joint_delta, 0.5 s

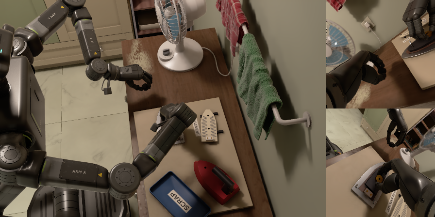R joints 76 18 -78 65 106 -71 -66, 519 -9 53, 1 0 -100, -25 97 0, 20, tips 15 29 124, 23 65 125, 6 64 125, -10 41 59, -21 40 53. L joints 92 53 -119 133 6 -75 106, 455 189 73, 37 1 -93, -93 -1 -37, 18, tips 15 -30 124, 24 -63 125, 6 -65 125, -10 -42 57, -22 -42 52. Torso joints 286. Camera 422 -836 1343, 6 58 -82, 98 -19 -6

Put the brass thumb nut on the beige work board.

R503501501503500498505484t502514496i499492498m500493498r499501498l500501498 L500500500500500500500486t500498499i500501500m500503499r500501504l501501504
